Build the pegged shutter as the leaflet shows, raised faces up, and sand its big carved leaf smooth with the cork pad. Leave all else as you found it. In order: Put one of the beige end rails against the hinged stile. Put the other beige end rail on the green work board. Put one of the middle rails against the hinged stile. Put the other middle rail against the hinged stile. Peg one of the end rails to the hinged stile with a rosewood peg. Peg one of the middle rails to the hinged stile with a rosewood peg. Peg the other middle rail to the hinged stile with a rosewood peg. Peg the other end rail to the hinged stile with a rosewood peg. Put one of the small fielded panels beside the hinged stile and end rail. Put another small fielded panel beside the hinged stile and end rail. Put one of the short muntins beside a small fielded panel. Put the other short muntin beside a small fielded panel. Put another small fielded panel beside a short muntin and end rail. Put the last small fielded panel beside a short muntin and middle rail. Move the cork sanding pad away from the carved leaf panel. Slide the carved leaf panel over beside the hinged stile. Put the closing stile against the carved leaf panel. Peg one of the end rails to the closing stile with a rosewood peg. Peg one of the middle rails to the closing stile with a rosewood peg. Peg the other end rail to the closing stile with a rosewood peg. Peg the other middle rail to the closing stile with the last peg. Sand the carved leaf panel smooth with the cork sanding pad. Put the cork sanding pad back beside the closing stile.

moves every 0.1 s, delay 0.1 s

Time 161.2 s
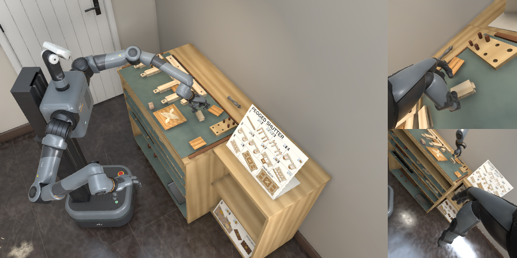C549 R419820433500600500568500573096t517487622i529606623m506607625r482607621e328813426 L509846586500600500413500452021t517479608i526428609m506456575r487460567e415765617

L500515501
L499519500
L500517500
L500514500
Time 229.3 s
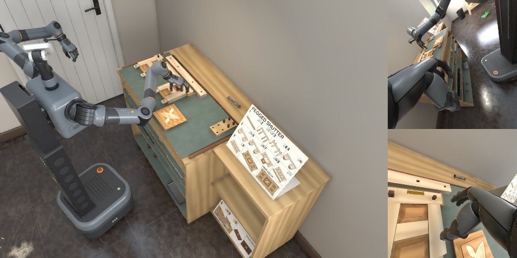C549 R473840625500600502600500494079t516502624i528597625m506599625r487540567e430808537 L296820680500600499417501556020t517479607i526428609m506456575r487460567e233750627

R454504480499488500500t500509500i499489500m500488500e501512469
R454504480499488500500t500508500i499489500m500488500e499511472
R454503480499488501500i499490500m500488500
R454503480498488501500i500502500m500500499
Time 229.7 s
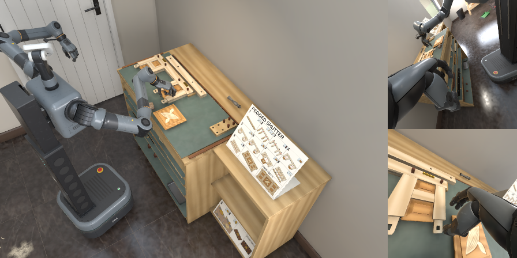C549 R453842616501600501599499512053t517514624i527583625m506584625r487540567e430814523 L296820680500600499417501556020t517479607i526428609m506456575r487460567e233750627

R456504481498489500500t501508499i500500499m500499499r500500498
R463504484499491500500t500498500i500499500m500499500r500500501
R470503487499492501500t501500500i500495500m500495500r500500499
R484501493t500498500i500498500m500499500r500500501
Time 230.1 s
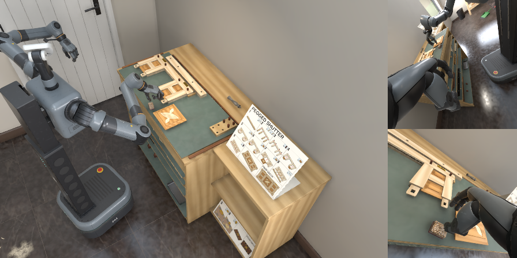C549 R435843608501600500596499527044t517520623i527580625m506580624r487540566e428818514 L296820680500600499417501556020t517479607i526428609m506456575r487460567e233750627

R495501497t500501500m500499500
R499501500t500505500i500498500m500498500r500500499
Rt500501500i500499500m500499500r500500501
Rt500498500i500498500m500499500
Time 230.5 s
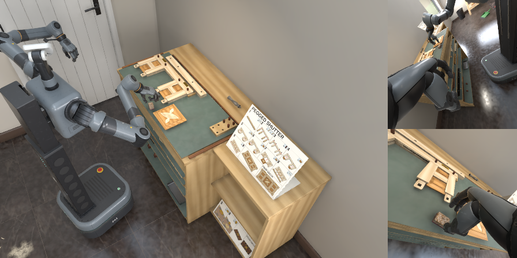C549 R431844606500600500595500531042t517519624i526578625m506577624r487540566e428819513 L296820680500600499417500556020t517479607i526428609m506456575r487460567e233750627

Rr500500501
hold
hold
R500512500e500500497
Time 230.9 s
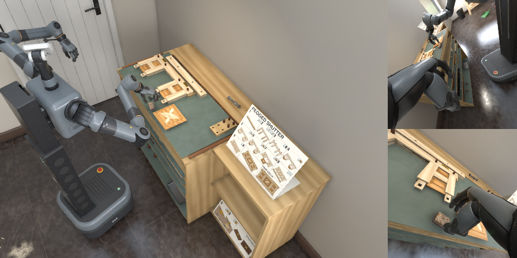C549 R431844606500600500595500531042t517517624i526576625m506576624r487540567e428819513 L296820680500600500417500556020t517479607i526428609m506456575r487460567e233750627

R500524501e498503496
R500526500e496505496
R500520500e496505497
R500514500e497503498
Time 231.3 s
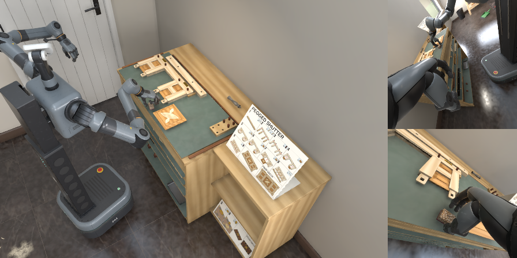C549 R431852606500600499595500531042t517517624i526576625m506576624r487540567e427820511 L296820680500600500417500556020t517479607i526428609m506456575r487460567e233750627

R500511500e498502499
R500505500500501500500
hold
hold
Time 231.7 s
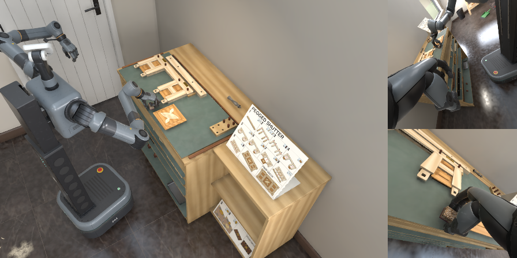C549 R431856606500600499595500530042t517517624i526576625m506576624r487540567e426822511 L296820680500600500417500556020t517479607i526428609m506456575r487460567e233750627

hold
R500500499t500505500i500495500m500495500
hold
R500500500t500505500i500495500m500495500
Rt500504500i500495500m500495500
Rt500504500i500495500m500496500
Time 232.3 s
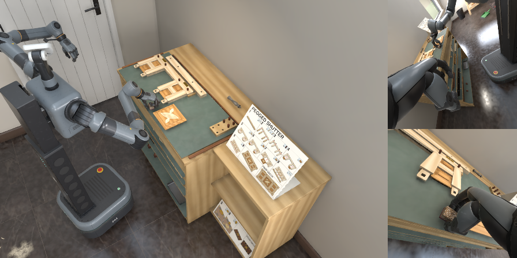C549 R431856606500600499595500530033t517522624i526571625m506571624r487540567e426822511 L296820680500600500417500556020t517479607i526428609m506456575r487460567e233750627

Rt500504500i500495500m500495500
Rt500499500i500499500m500495500
Rt500509498i500496499m500497499r500500499
Rt501519495i499492498m500494497r500500497
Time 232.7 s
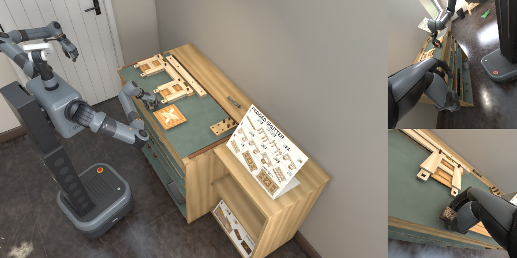C549 R431856606500600499595500530028t517523624i525567625m506567625r487540567e426822511 L296820680500600500417500556020t517479607i526428609m506456575r487460567e233750627

Rt502528491i499488496m500490495
Rt503525492r500500497
Rt503525492i499486496m500487495r500500497
R500495500r500500497
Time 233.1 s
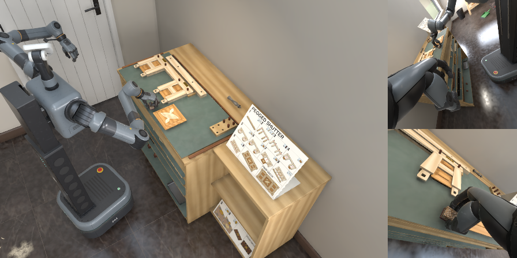C549 R431856606500600499595500530024t516526623i525567624m506567624r487540564e426822511 L296820680500600499417500556020t517479607i526428609m506456575r487460567e233750627

R500487500r500500497
R503476500
R509465501t504525492r500500497
R522467502
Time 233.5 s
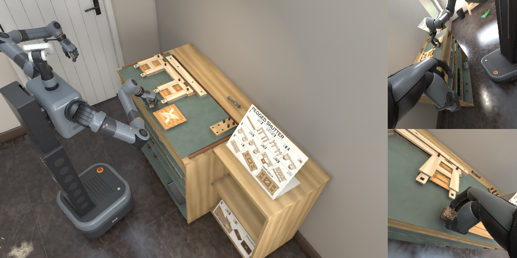C549 R431850606500600500595500530024t516526623i525566625m506567624r487540560e427821512 L296820680500600500417500556020t517479607i526428609m506456575r487460567e233750627

R538481504e511484499
R550494504m500488496r500501499
R555498505500499500500
R554499505
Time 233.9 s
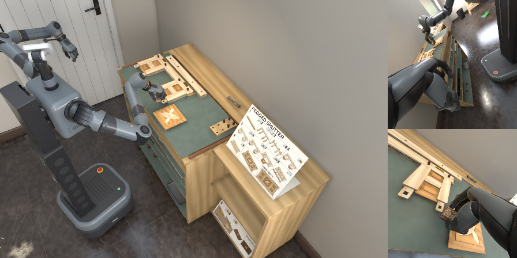C549 R446841608500600499595501530024t517526623i525566625m506566624r487541558e431815512 L296820680500600500417501556020t517479607i526428609m506456575r487460567e233750627

R554499505r500501499
R554500505
R554500505501500499500
R553500504e506487512
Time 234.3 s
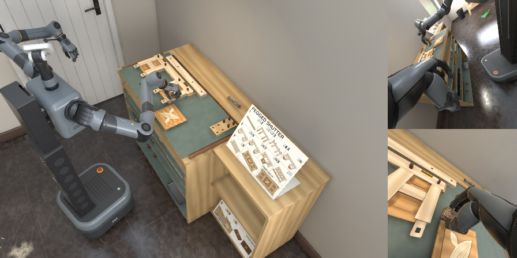C549 R469841611499600499595501531024t517526623i525566625m506566624r487542557e434810514 L296820680500600500417500556020t517479607i526428609m506456575r487460567e233750627

R554500504
R546508504
R533522504
R518530502
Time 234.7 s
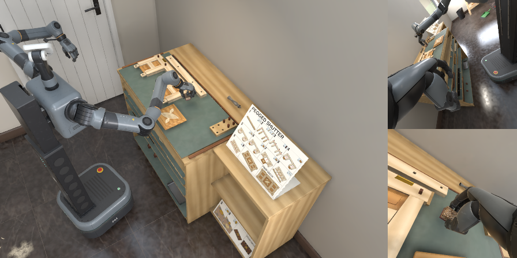C549 R491842613499600499595501531024t517526623i525566625m506566624r487542557e435805521 L296820680500600500417500556020t517479607i526428609m506456575r487460567e233750627

R508529500
R501523499
R499517500
R499510500
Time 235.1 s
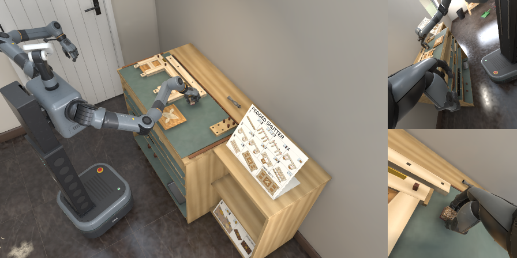C549 R496853613499600499595501531024t517526623i525566625m506566624r487542557e434808523 L296820680500600500417500556020t517479607i526428609m506456575r487460567e233750627

R500504500
R500501500
hold
hold
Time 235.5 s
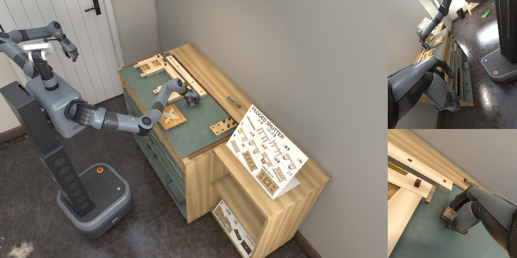C549 R496856613500600500595500531024t517526623i525566625m506566624r487542557e433809523 L296820680500600500417500556020t517479607i526428609m506456575r487460567e233750627

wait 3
Rt502513497i499493498m500494498
Rt500499500i500499500m500499500
Ri500501500m500501500
R500500500t500499500i500502500m500502500
Rt500499500i500502500m500503500
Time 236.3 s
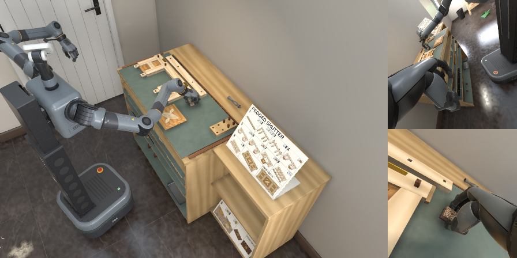C549 R496856613500600500595500531028t517523624i525567625m506568625r487542557e433809523 L296820680500600500417500556020t517479607i526428609m506456575r487460567e233750627

Rt500498500i500503500m500503500
Rt500494500i501506500m500506500r500499504
Rt500496500r500498506
Rr500498506
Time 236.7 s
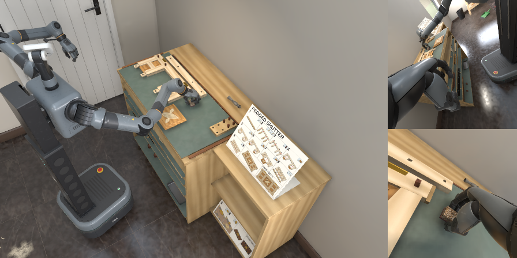C549 R496856613500600500595500531036t517520624i526572625m506573625r487541559e433809523 L296820680500600500417500556020t517479607i526428609m506456575r487460567e233750627

Rr500499506
Ri500501500r500500504
hold
hold
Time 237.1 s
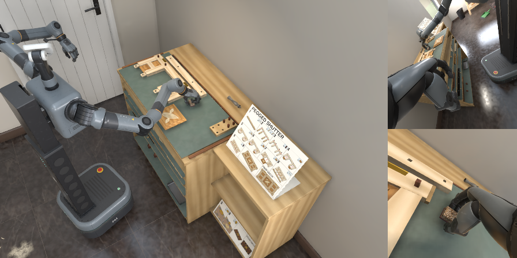C549 R496856613500600500595500531040t517518623i526575625m506575625r487540566e433809523 L296820680500600500417500556020t517479607i526428609m506456575r487460567e233750627

Rr500500501
R500492500
R500478500
R500469500
R499470500e506487498
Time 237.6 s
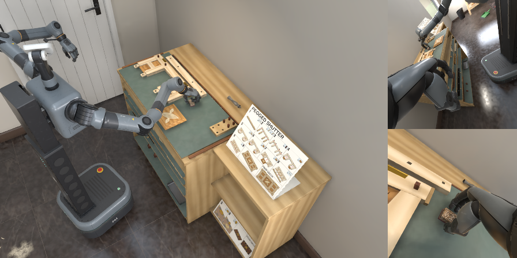C549 R496852613500600500595500531040t517518624i526575625m506575625r487540567e434808523 L296820680500600499417500556020t517479607i526428609m506456575r487460567e233750627

R500478500
R501489500
hold
hold
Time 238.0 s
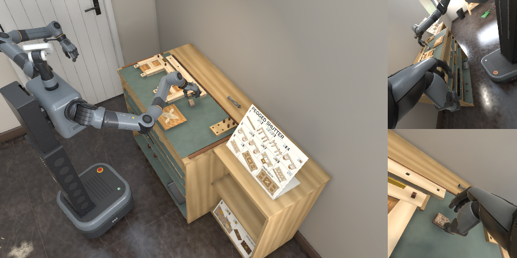C549 R496843613500600500595500531040t517518624i526575625m506575625r487540567e435804523 L296820680500600499417501556020t517479607i526428609m506456575r487460567e233750627

R497500497500492500500t500495500i501505500m500506500
R495500494500484500500t500489500i501511500m500511500
R495500492500481500500t500484500i501515500m500516500
R495500493500481500500t500482500i502517500m500517500
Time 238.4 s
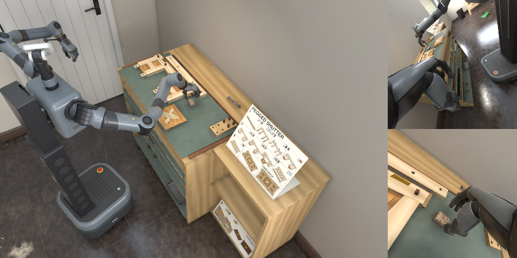C549 R495843612500600499591500542050t517514624i527580625m506580625r487540567e436804519 L296821680500600499417501556020t517479607i526428609m506456575r487460567e233750627

R495501493500481500500t500484500i502517500m500517500
R495500493500481500500t500488499i501509500
R494500493500482500500i500504499
R494500493500482500500i500501500m500502500
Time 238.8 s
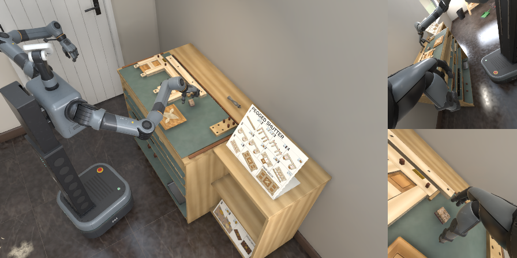C549 R493843609500600499575500566092t517493624i529602625m506601625r487540567e436803511 L296820680500600499417501556020t517479607i526428609m506456575r487460567e233750627

R495500493500481500500
R495500493500481501500
R495500493500481501500
R495500493500481500500
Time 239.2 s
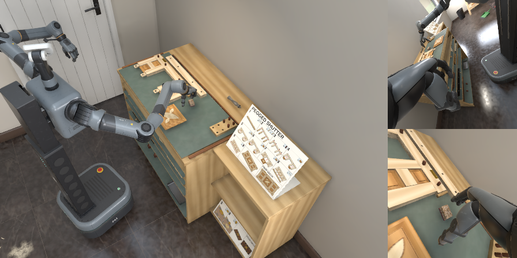C549 R490843606500600499554500584095t517491623i529601625m506603625r487540567e437802506 L296820680500600499417501556020t517479607i526428609m506456575r487460567e233750627

R494500493500482500500
R495500493500482500500
R495500493500481501500
R495501493500481501500
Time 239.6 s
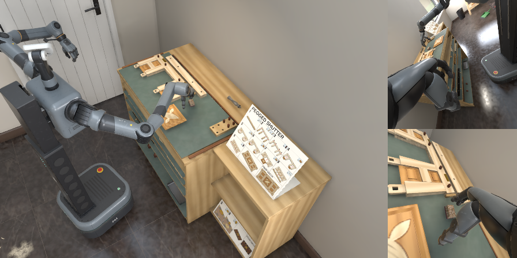C549 R488843603501600500528500596095t517491623i529601625m506603625r487540567e437800503 L296820680500600499417501556020t517479607i526428609m506456575r487460567e233750627

R495500493499482500500
R495500494499482500500
R495500493500481500500
R495500493500481500500
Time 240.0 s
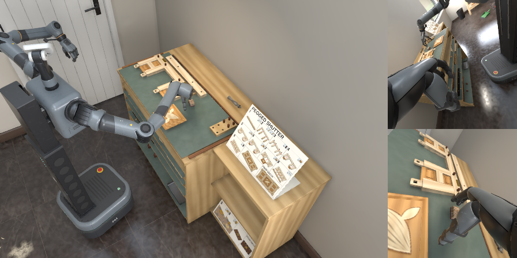C549 R486843600500600499501501600095t517491623i529601625m506603625r487540567e437799503 L296820680500600500417500556020t517479607i526428609m506456575r487460567e233750627

R495501493499481500500
R494501493499481501500
R494500493500482501500
R495500494500483500500
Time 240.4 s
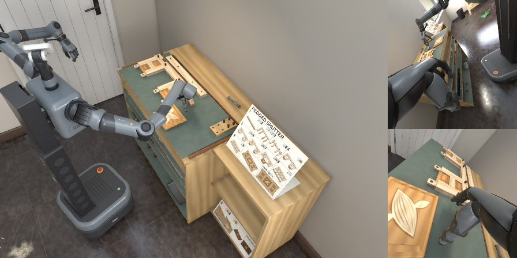C549 R483844597500600499472501596095t517491623i529601625m506603625r487540567e438799506 L296820680500600500417500556020t517479607i526428609m506456575r487460567e233750627

R497500496500489500500
hold
hold
hold
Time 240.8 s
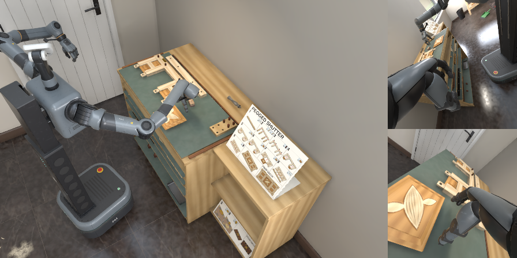C549 R482844596500600500457500590095t517491623i529601625m506603625r487540567e438798508 L296820680500600500417500556020t517479607i526428609m506456575r487460567e233750627

hold
R499515500499500500500e500502502
R499529501499500501500e498506504
R499531501
R499524500
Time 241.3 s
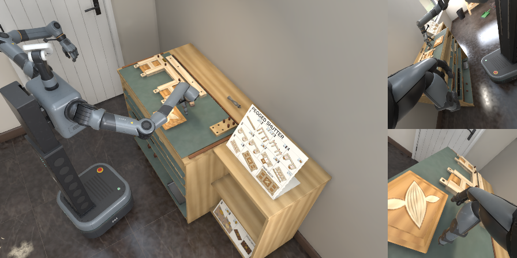C549 R482851596499600499457500590095t517491623i529601625m506603625r487540567e438800509 L296820680500600500417500556020t517479607i526428609m506456575r487460567e233750627

R493515495
R486507491
R478501486
R471500483
